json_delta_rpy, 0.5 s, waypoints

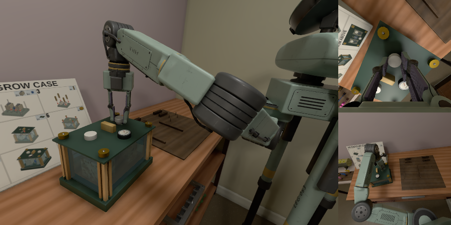R 698 162 186, 0 0 -100, -91 -41 0, 30. Base. Camera 401 586 395, 27 -90 -34, -94 -32 11

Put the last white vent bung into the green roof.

{"arm": {"position": {"x": -0.8, "y": 0.2, "z": -17.0}, "grip": 0.17}, "base": {"forward": -0.1, "left": 0.1, "turn_left": 0.0}}
